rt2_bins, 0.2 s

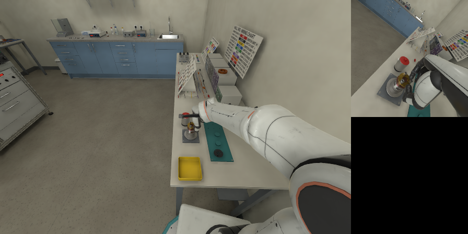R 570 180 114, 5 2 -100, 98 19 6, 8, tips 24 47 154, 24 92 159, 9 62 105, -14 57 94, -30 56 85. Camera 23 175 682, 72 17 -68, 23 -97 0

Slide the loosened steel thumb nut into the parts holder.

0 133 132 128 128 128 128 247 128 128 128 128 126 127 128 128 128 128 128 128 128 128 128
